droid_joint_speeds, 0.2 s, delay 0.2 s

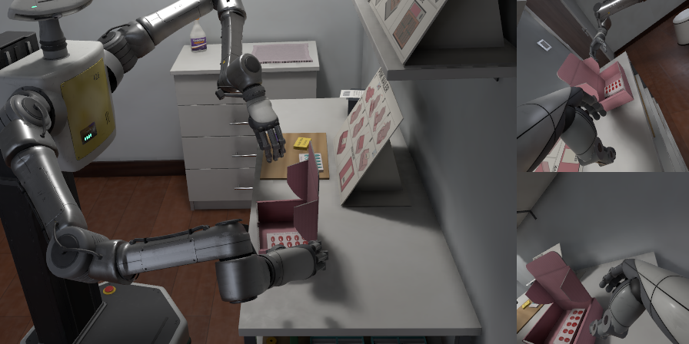R joints 44 45 -11 66 107 -73 10, 739 -299 926, -24 85 -47, 96 28 0, 64, tips 12 11 134, 25 91 135, 6 91 135, -11 91 132. L joints 106 65 -120 129 41 -26 61, 578 110 943, 12 5 -99, -59 81 -3, 61, tips 13 -13 134, 25 -90 135, 7 -92 135, -11 -93 131. Torso joints 653. Base. Camera 950 -1261 1659, -24 84 -48, 97 25 -5

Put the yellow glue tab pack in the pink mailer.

[0.00, 0.00, 0.00, 0.00, 0.00, 0.00, 0.00, 0.38, 0.000, 0.000, 0.000, 0.000, 0.000, 0.000, 0.000, 0.000, 0.000, 0.000, 0.000, 0.000, -0.04, 0.44, -0.12, -0.02, 0.04, -0.07, 0.12, 0.36, 0.000, 0.000, 0.000, 0.000, 0.000, 0.000, 0.000, 0.000, 0.000, 0.000, 0.000, 0.000, 0.000, 0.000, 0.000, 0.00]
